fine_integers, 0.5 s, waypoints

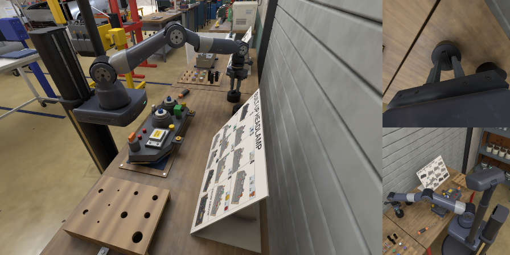R 666 286 933, 0 0 -100, 83 -56 0, 30. Base. Camera 649 -701 1417, -20 76 -63, 97 23 -3
66644,28649,93313,27752,14636,-6,2951,0,0,0

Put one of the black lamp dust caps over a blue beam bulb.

66663,28686,92115,27703,14722,-21,0,12,15,-2
